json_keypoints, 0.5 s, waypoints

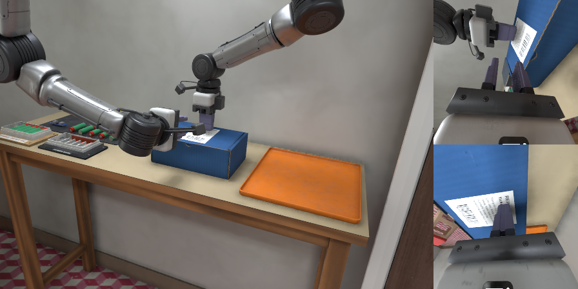R 417 27 919, 0 0 -100, 100 0 0, 0. L 274 46 957, 98 0 -18, -18 0 -98, 28. Base. Camera -431 -326 1228, 87 33 -37, 37 -93 5
{"right": {"points": [417.3, 27.6, 1039.5, 407.2, 27.4, 919.5, 427.2, 27.5, 919.5]}, "left": {"points": [156.2, 46.7, 978.6, 270.0, 46.5, 933.4, 278.5, 46.5, 981.1]}, "base": [0.0, 0.0, 0.000]}

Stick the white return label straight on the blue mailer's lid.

{"right": {"points": [379.2, 28.2, 1045.2, 369.1, 28.1, 925.2, 389.3, 28.1, 925.2]}, "left": {"points": [128.0, 98.3, 1031.4, 240.0, 98.2, 975.7, 252.3, 98.0, 1045.0]}, "base": [0.0, -0.1, 0.000]}
